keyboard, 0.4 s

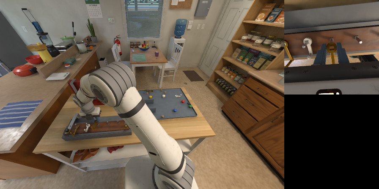R -329 595 370, 0 100 1, 100 0 9, 24. Base. Camera 731, 0 68 73, 100 0 0

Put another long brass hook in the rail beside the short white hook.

> f18 x5
